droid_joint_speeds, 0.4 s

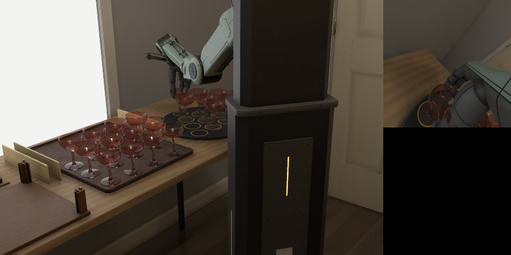R joints -13 44 57 -29 -78 52, 822 90 899, 0 0 -100, 78 -63 0, 75, tips 19 8 149, 31 102 150, 8 102 150, -13 51 67. Torso joints 651. Camera -1223 453 1509, 92 -19 -35, -21 -98 -3

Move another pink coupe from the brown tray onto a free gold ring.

[0.00, 0.00, -0.01, 0.00, 0.01, 0.01, 0.33, -0.002, -0.032, 0.000, 0.001, 0.018, 0.000, 0.000, 0.020, 0.002, 0.000, 0.000, 0.000, 0.000]
